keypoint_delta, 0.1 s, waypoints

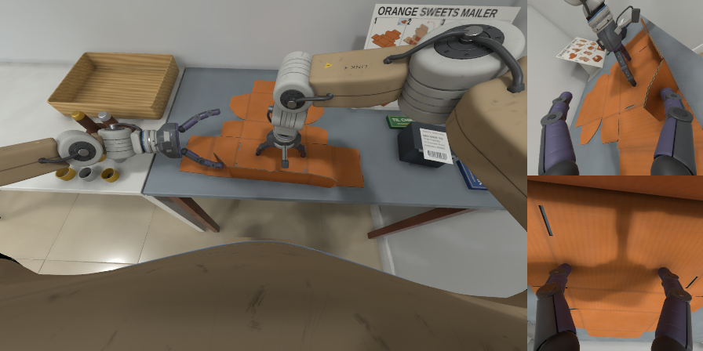R 56 521 341, 1 98 21, -100 0 5, 126, tips 0 -74 145, 0 74 146. L -131 434 332, 94 24 23, 0 68 -73, 126, tips 0 76 145, 0 -74 147. Base. Head 3 63. Camera 1337, 0 89 45, 100 0 0

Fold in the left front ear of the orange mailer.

R501504499489501502507498501t500509503i500491503 L530500509501500502499500502t500498501i500500500 B500500500
